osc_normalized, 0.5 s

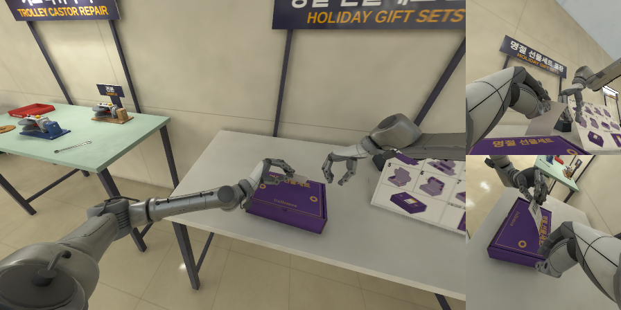R 733 -114 954, -12 -6 -99, 20 98 -8, 16, tips 16 34 134, 25 66 135, 6 67 135, -11 67 132. L 667 45 986, 47 -86 -19, -59 -14 -79, 0, tips 17 -43 134, 25 -57 135, 7 -55 135, -11 -55 131. Base. Head 23 34. Camera 138 35 1403, 76 32 -57, 39 -92 0

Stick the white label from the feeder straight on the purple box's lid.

[0.000, 0.000, 0.000, 0.000, 0.000, 0.000, 0.68, 0.000, 0.000, 0.000, 0.000, 0.000, 0.000, 0.000, 0.000, 0.000, 0.000, 0.000, 0.000, 0.096, 0.003, -0.127, 0.000, 0.000, 0.000, 1.00, 0.000, 0.000, 0.000, 0.000, 0.000, 0.000, 0.000, 0.000, 0.000, 0.000, 0.000, 0.000, 0.000, 0.000, 0.000, 0.000, 0.000]
